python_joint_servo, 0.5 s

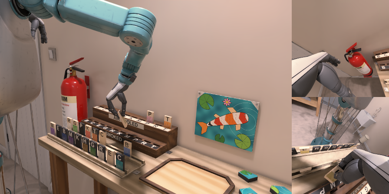R joints -20 77 -10 104 92 -60 -84, 253 -437 157, 0 -28 -96, -1 96 -28, 4, tips 15 36 124, 21 54 126, 4 56 125. L joints 120 9 -107 111 76 -76 105, 410 -19 442, 0 0 -100, -100 0 0, 96, tips 15 12 123, 21 -106 124, 4 -106 125. Torso joints 539. Base. Camera -699 -619 489, 96 8 -26, 9 -100 3
right.servo_j([-0.343, 1.338, -0.168, 1.818, 1.599, -1.055, -1.460])
right.gripper.move(0.004)
right.move_thumb(0.015, 0.036, 0.124)
right.move_index(0.021, 0.054, 0.126)
right.move_middle(0.004, 0.056, 0.125)
left.servo_j([2.094, 0.161, -1.870, 1.939, 1.323, -1.325, 1.830])
left.gripper.move(0.096)
left.move_thumb(0.015, 0.012, 0.123)
left.move_index(0.021, -0.106, 0.124)
left.move_middle(0.004, -0.106, 0.125)
torso.move(0.539)
base.move(0.000, 0.000, 0.000)

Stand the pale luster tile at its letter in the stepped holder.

right.servo_j([-0.066, 1.172, -0.224, 1.758, 1.223, -1.027, -0.312])
right.gripper.move(0.000)
right.move_thumb(0.017, 0.054, 0.118)
right.move_index(0.020, 0.042, 0.121)
right.move_middle(0.004, 0.050, 0.123)
